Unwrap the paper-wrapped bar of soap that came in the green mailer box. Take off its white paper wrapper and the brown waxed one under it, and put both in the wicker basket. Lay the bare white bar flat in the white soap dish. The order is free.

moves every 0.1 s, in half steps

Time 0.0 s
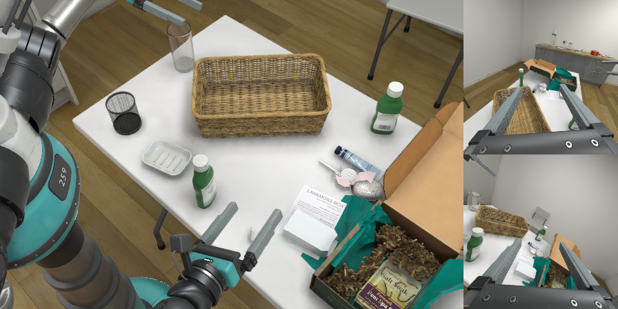C553 R501676348551517584582459459080e412692277 L468666471588524460464479409080e380668440

hold
R503502497499498501500 L503504494501500501500
R508506492496494507500 L510512484503502503500
R518514482492488514500 L520528466506504506500
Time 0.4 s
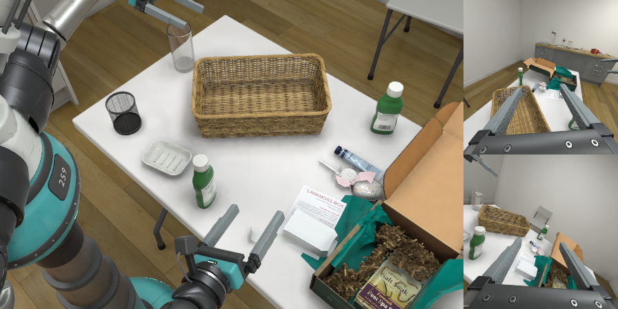C553 R503677347547521586584461463080e414692276 L470668468587526459464479409080e380669439

R527518473489482517500 L532544448508504508500
R531520466486478520500 L542558432513506513500
R531520466484478521500 L551568418516508516500
R531520466484478521500 L552572411516508516500
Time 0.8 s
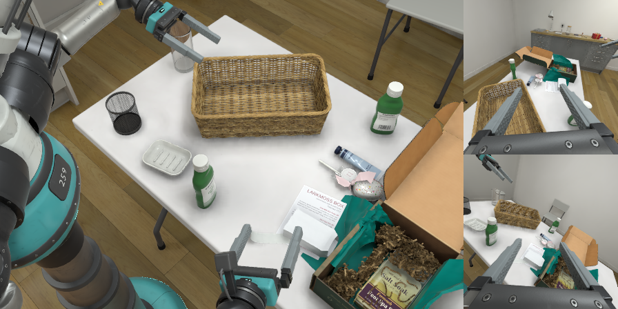C553 R509681340529535589594472480080e430686268 L480681453582538458461485409080e380672436

R530520465486478523500 L552572411514508517500
R530520465486478523500 L552574411514510517500
R530520465484478521500 L554574412517510517500
R530520465484478521500 L554574412517508517500
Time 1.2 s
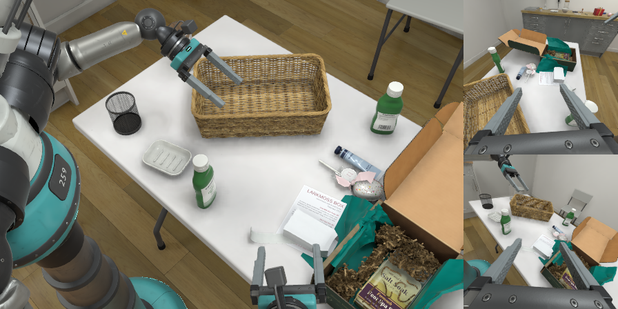C553 R515685332507547588599487499080e446678266 L491697433573553458456490411080e383674436

R531518463484478521500 L554572412517508517500e547516507
R527516467487482518500 L554574412516508516500e559522500
R520512477490488513500 L552574414516508516500e568526494
R510506487494492508500 L551574412517508517500e578532484
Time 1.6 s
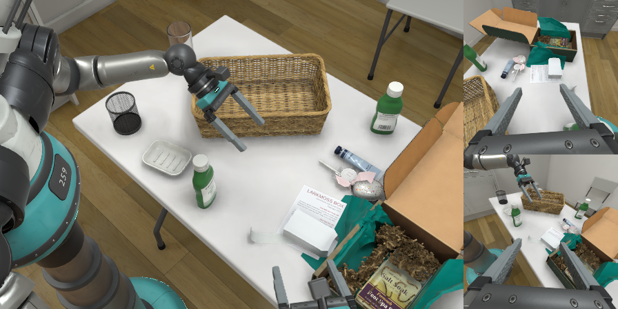C553 R520688326490554584599499512080e459669268 L503713414564566461451495413080e395678436

L552574414516508518500e585536472
R501502499 L554572415516508518500e589536459
L552574414517508517500e590534446
L548568418516508516500
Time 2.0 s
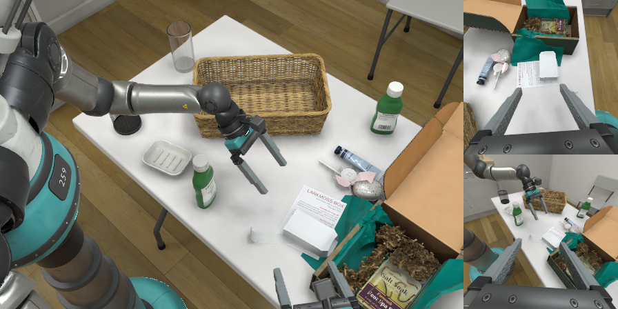C553 R520688326489554583599500513080e461668268 L514729395552578465446498416080e414686428

L542558426513508513500
L532544445510506510500
L520530466507504507500
L510516484
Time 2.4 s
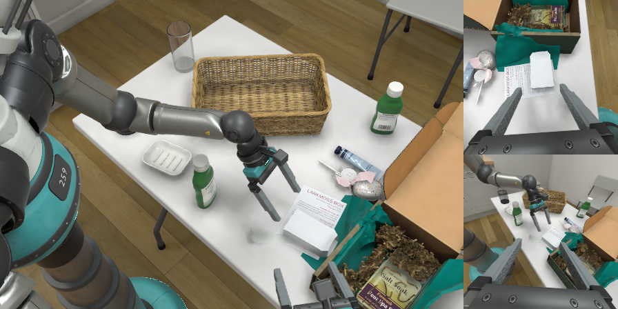C553 R520688326489554583599500513080e461668268 L520738385545584469443500418080e427688418

L503506494501500501500
hold
hold
L500500500
L504510496
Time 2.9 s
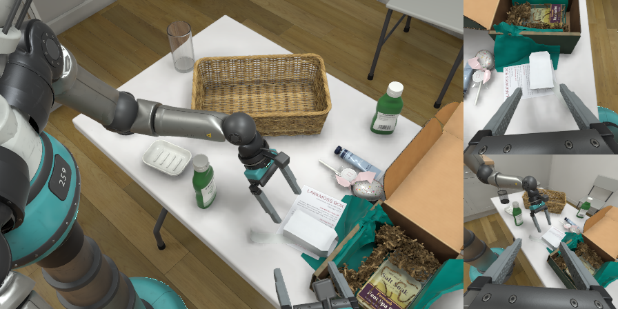C553 R520688326489554583599500513080e461668268 L521738384545584469443500418080e428688417

L511524492
L517540486
L521550482500502500500
L524550482
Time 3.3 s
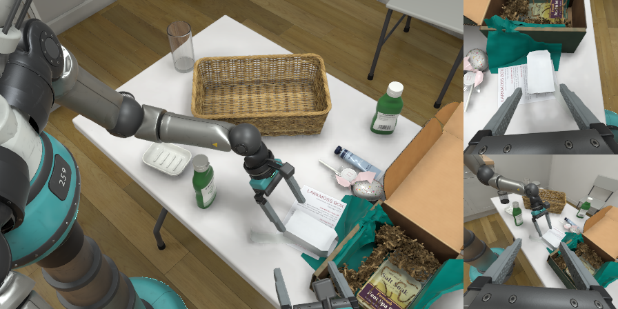C553 R520688326489554583599500513080e461668268 L524746381544584469443500418080e431689414

L523544483
L517532489
L511522492
L507512496
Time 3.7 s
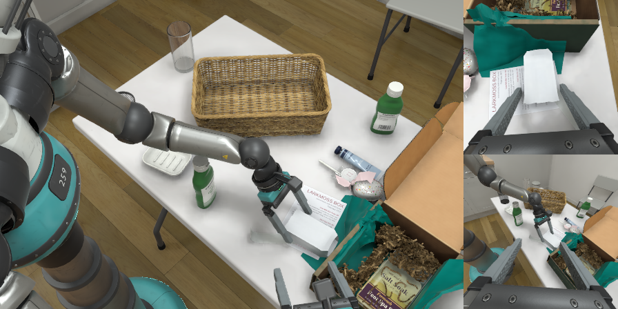C553 R520688326489554583599500513080e461668268 L528753379544584469442500418080e436688409

hold
hold
hold
L499500501500500500460
L499500501500500500460
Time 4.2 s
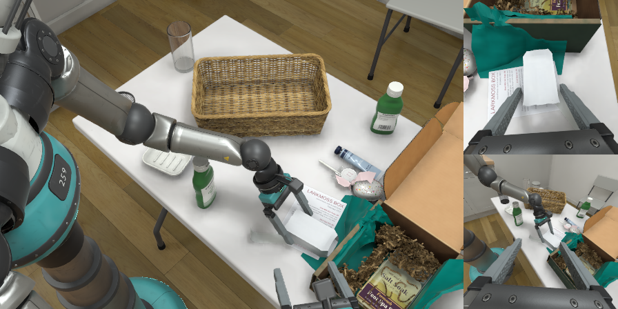C553 R520688326489554583599500513080e461668268 L528754378544584469442500418078e437688409

L500500500500500500460
L500500500500500500460
L500500500500500500460
L500500500500500500490
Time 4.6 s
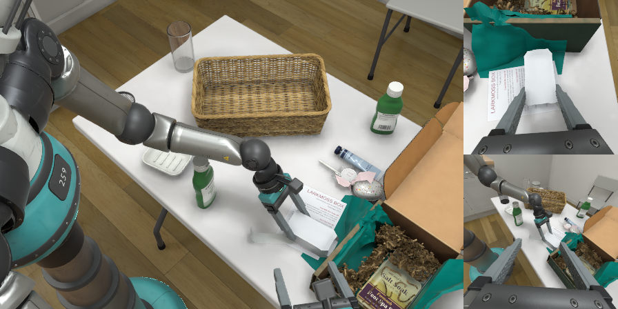C553 R520688326489554583599500513080e461668268 L528754378544584469442500418056e437688409

L500494500500500500490
L500482500500500500490
L499462499
L497438500e489502508
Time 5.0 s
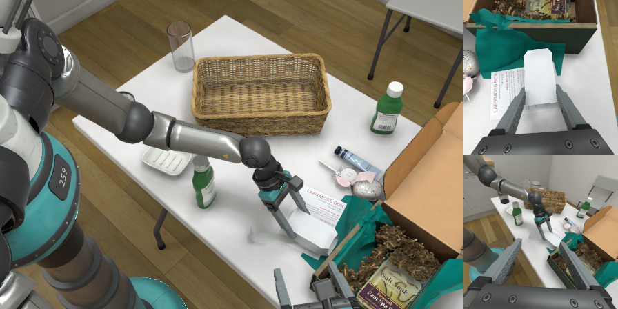C553 R520688326489554583599500513080e461668268 L528750378544584469442500418056e436688410

L496422501
L494416500499502499500
L493422499500510500500
L490434496500518500500
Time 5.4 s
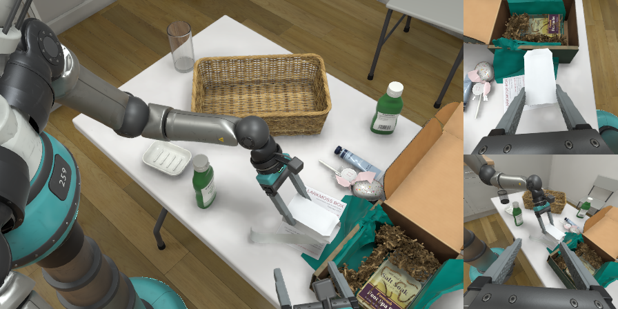C553 R520688326489554583599500513080e461668268 L527733378544584468440500420056e435687414

L487448496500524500500
L486458497499530499500
R500502506500500500492 L486464497500534500500
R499508513 L486466497500536500500
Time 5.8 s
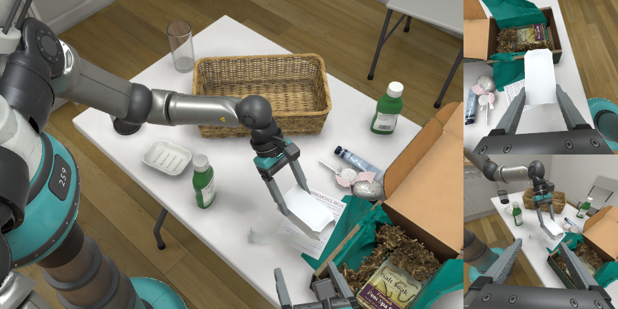C553 R520688326489554583599500513074e461668269 L524723378536584459424501434056e438683420

R496516524500500500482 L484466496499536501500
R494522534 L483466497499536501500
R494526542500500500477 L483466497500536500500e518484510
R496528544 L483466497500534500500
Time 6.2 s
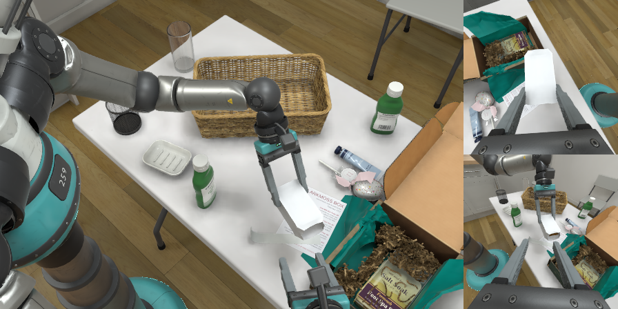C553 R519692333489554583599500513047e460671272 L520716377523584451410500457056e443679424

R494528542500500500477 L484466499499534499500
R493528541 L483466500499534499500
R496528541499500499478 L484470499499532501500
R496528541 L490478499499524501500
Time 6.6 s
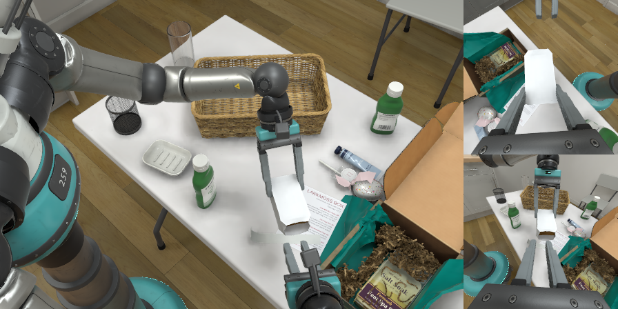C553 R518698342489554583599500513015e460673276 L517709377510584446402500481056e447675425

R494524537500502500485 L494486500500514500500
R496518530
R497512517500500500500
hold
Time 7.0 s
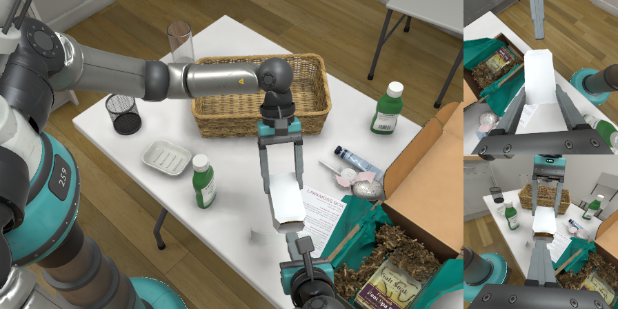C553 R517703349489555583599500513000e459675279 L516707377507584446401500487056e449674426

hold
R500498500
hold
R500502503
R499506510
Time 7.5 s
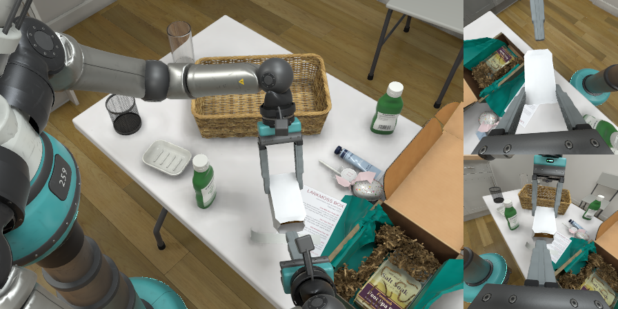C553 R517703349489555583599500513000e459675280 L516707377507584446401500487056e449674426

R496512518497500500500
R496516527496500499500
R496516530496500499500e500508523
R496514530497500500500
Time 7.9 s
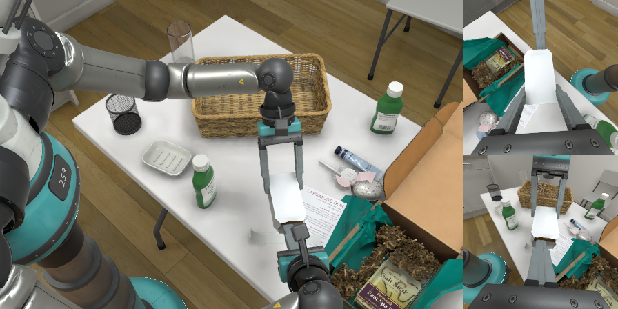C553 R516706355489557582599500513000e459677283 L516707377507584446401500487056e449674426

R496510527
R496506527
R497502523
R499500518
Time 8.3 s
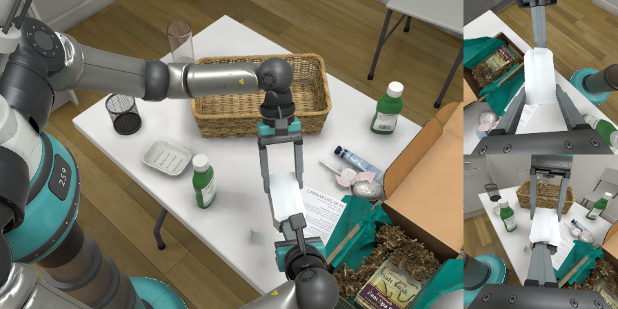C553 R516708360490557581599500513000e459677286 L516707377507584447401500487056e449674426

R497500514
hold
hold
R499498510501500499510
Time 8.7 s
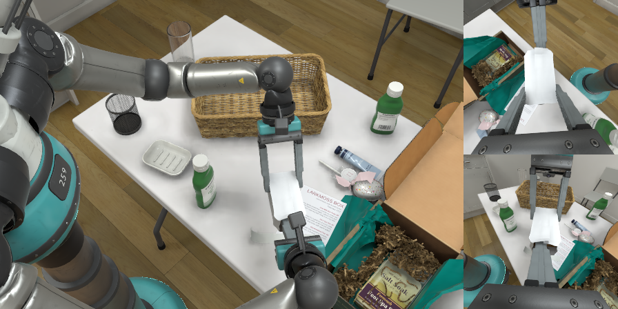C553 R516708360490558581599500512000e460677286 L516707378507584447401500487056e449673426

R499498510501500499508
hold
R497498508501498501500
R497498508501498501515
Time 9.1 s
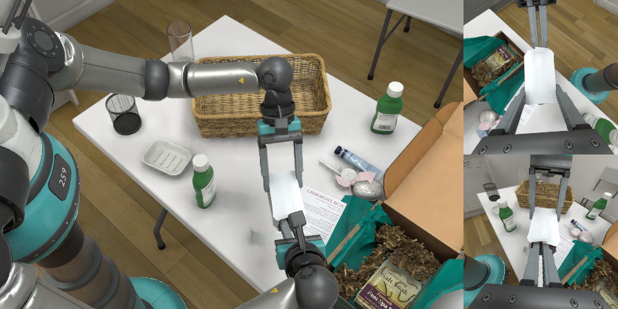C553 R516708360490558581599500512005e460677286 L516707378507584447401500487056e449673426

R500498508
R501498507503498500527
R501498507
R501500507500500500523
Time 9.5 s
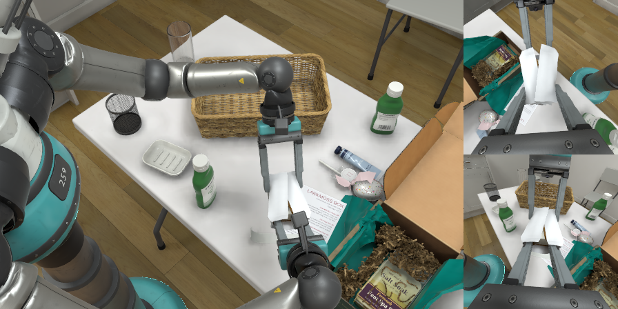C553 R517707360490558581599500513038e460677287 L516707378507585447401500487056e449673426

R500500506500500500500
R500500506501500499520
R501500504
R503502503501498501512
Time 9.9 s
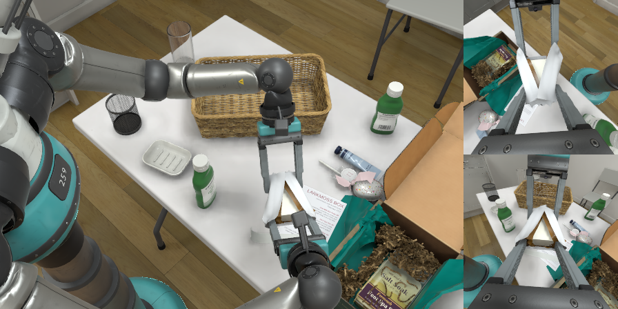C553 R518707360490557581599500512063e461677287 L516707377507584447401500487056e449674426

hold
R501500501500500500500
hold
R500502500
hold
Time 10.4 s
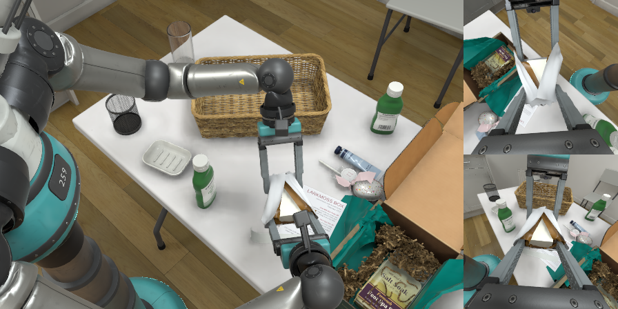C553 R518707361489557581599500513067e461676287 L516707377507584446401500488056e449673426

hold
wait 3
R500498497500500500497
R501496493500500500492
R501492487
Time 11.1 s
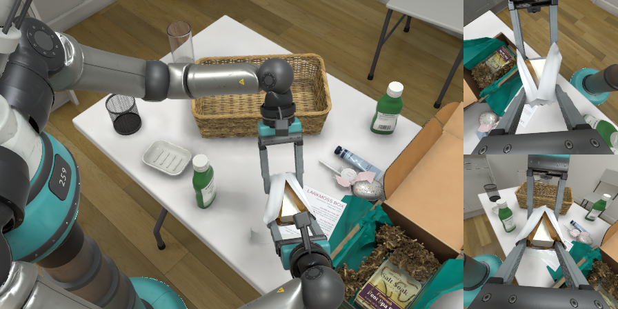C553 R518707360489557581599500513059e461676287 L516707376507584446401500487056e449674426

R503488486497502500490
R503486489493502499490
R501484496490500499490
R499486501489500500490
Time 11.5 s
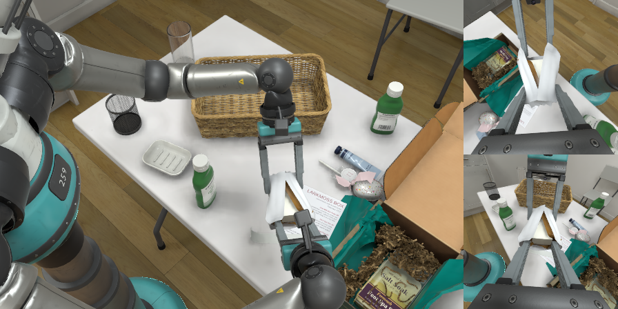C553 R518704358490561579599500513040e462675285 L516707376507584446401500487056e449674426

R500486506487500499490
R499488507486500497490
R500488508486500497490
R499490510484500499490
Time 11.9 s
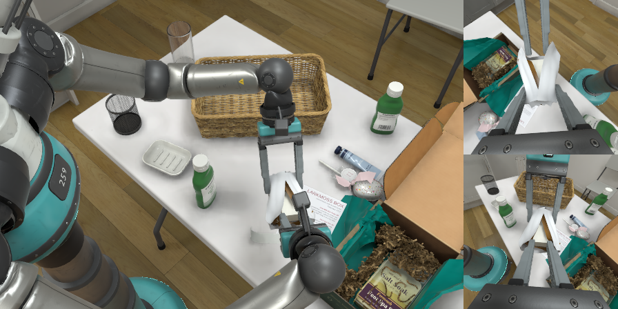C553 R518701359491568572599500512021e464673285 L516707377507584446401500487056e449674426

R497492511484500499489
R497498517483500497500
R497504520482500499500
R499508518487500499500
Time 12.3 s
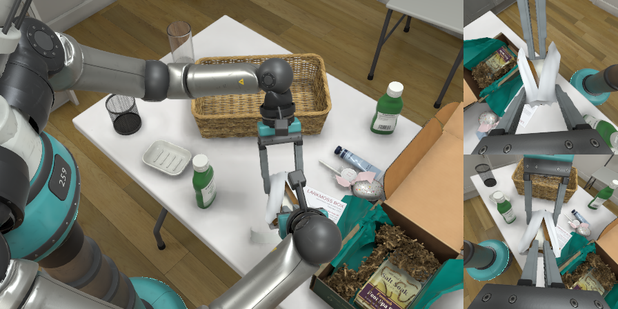C553 R518701362492577563599500512009e468670288 L516707377507584446401500487056e449674426

R499508513494500500540
R499506507500500500540
R500502503500500500540
R500500500500500500540
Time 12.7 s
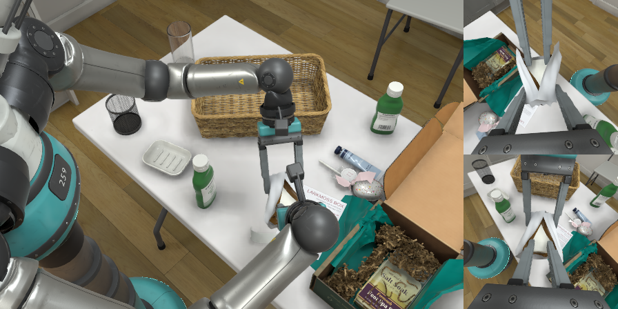C553 R518702364492579561599500512030e468670290 L516707377507584446401500487056e449674426

R499500499500500500538
R499500499
hold
hold
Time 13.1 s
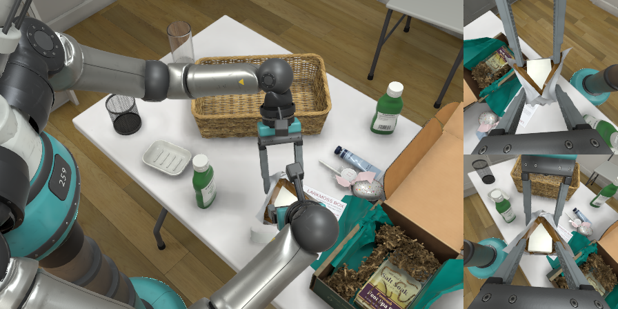C553 R517702364492579561599500512066e468670290 L516707376507584446401500487056e449674426

hold
hold
R500502500
R500504503
R499506507
